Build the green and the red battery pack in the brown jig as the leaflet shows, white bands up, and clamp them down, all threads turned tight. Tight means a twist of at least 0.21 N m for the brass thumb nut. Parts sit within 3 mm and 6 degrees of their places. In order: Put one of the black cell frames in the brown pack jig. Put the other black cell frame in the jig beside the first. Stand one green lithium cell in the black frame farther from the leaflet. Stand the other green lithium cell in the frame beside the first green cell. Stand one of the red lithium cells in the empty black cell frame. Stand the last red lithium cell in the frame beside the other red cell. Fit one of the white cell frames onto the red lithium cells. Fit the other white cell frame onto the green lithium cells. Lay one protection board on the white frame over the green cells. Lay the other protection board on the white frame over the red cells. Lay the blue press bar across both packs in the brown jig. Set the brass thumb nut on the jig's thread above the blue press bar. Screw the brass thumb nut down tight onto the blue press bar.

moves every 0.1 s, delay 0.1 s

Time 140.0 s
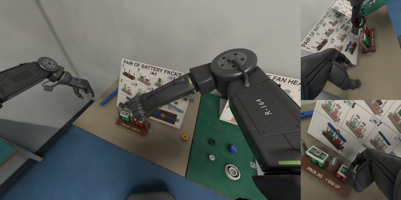C546 R484627339475596490539520590001t514528591i516545591m506537556r492535550l482534545e551543317 L415609361500600500402500479025t513486604i513434605m505463562r491467555l482467550e388553286

Rt500502499i500499500
Rt500500501i500499500
Rt500499500i500501500
Rt500498500i500502500
Rt500497500i500503500
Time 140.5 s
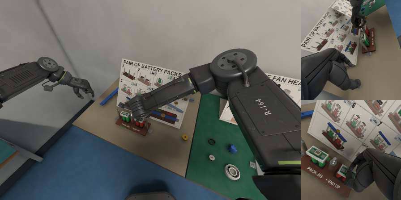C546 R484627339475596490539520590001t514527591i516545591m506537556r492535550l482534545e551543317 L415609361500600500402500479025t513486604i513434605m505463562r491467555l482467550e388553286

Rt500496500i499508500m500500503r500499502l500500501
Rt500499499m500500504r500498503l500499503
Rm499500504l500499503
Rm499500503r500499502l500499503
Rr500500502
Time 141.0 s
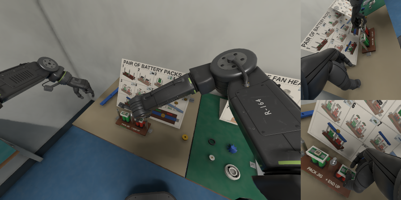C546 R484627339475596490539520590008t514525590i515554591m505536561r492533553l482533548e551543317 L415609361500600500402500479025t513486604i513434605m505463562r491467555l482467550e388553286

R503493499500498499500t500494500i499506500
R507481498500495499500t500493501i499507500m500500501l500500501
R513475497501490498500r500500501
R520479496502484497500t500498500
R525488495503479496500e526484495
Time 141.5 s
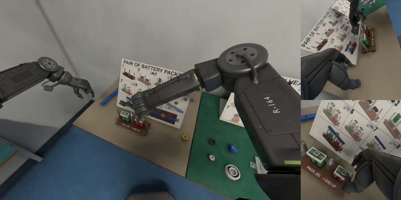C546 R486622338477597489532519593017t514518591i514560591m505536562r492533555l482533550e554540316 L415609361500600500402500479025t513486604i513434605m505463562r491467555l482467550e388553286

R528493494503476495500e528486494
R528495494503475495500e529485492
R528495493503475495500
R528495493504476496500e534494490
R528494493504476496500e540502489
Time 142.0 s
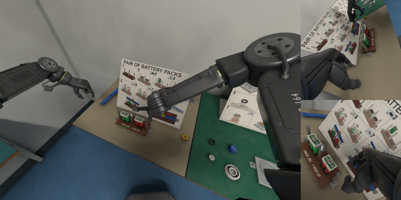C546 R498619336488598487499513599018t514518590i514561591m505536562r492533555l482533550e566533313 L415609361500600500402500479025t513486604i513434605m505463562r491467555l482467550e388553286

R529495493504476497500e543508487
R529496494505476497500e543510485
R529496494505476498500e545510481
R529495493505476498500e545511478
R529495493505476498500e542511476
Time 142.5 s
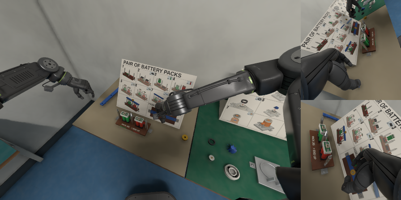C546 R511617334497600492462506592018t514518590i514561591m505536562r492533555l482533550e588536305 L415609361500600500402500479025t513486604i513434605m505463562r491467555l482467550e388553286

R529495493505476498500e543512473
R527496493505477499500e538513473
R524496494505480499500e532510475
R517497496504486500500e521505482
R510498498502492500500e511501490
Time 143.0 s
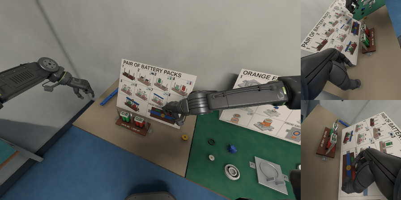C546 R521616332500600499435501576018t514518590i514561591m505536562r492533555l482533550e603541295 L415610361500600500402500479025t513486604i513434605m505463562r491467555l482467550e388553286

hold
hold
hold
hold
hold
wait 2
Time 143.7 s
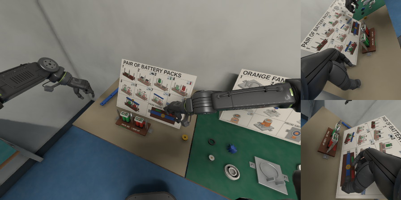C546 R523616332500600500433500574018t514518590i514561591m505536562r492533555l482533550e604541294 L415610361500600500402500479025t513486604i513434605m505463562r491467555l482467550e388553286

R500500498
hold
hold
R500499499
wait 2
B500503498
B501510491
B503521480
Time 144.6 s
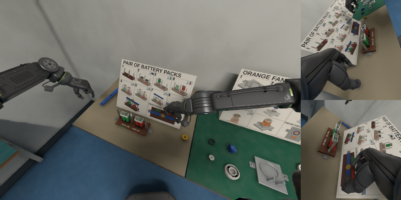C546 R522616332500600500433500574018t514518590i514561591m505536562r492533555l482533550e603541294 L415609361500600500402500479025t513486604i513434605m505463562r491467555l482467550e387553286

B505533470
B507544461
B509552454
B511558448
B511562443
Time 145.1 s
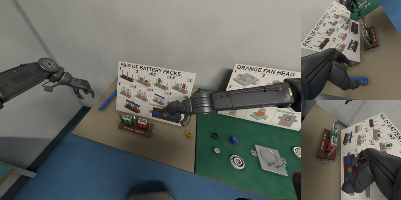C546 R522616332500600500433500574018t514518590i514561591m505536562r492533555l482533550e605541296 L415610361500600500402500479025t513486604i513434605m505463562r491467555l482467550e390553284

B512565441
B512565441
B511563444
B510558448
B509551453
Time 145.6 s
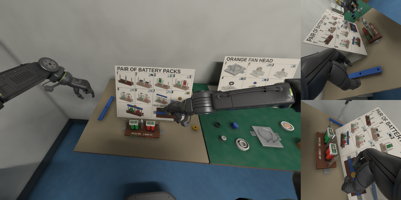C546 R523616332500600500433500574018t514518590i514561591m505536562r492533555l482533550e605541294 L415610361500600500402500479025t513486604i513434605m505463562r491467555l482467550e389553287

B507543461
B505533470
B503522480
B502511490
hold
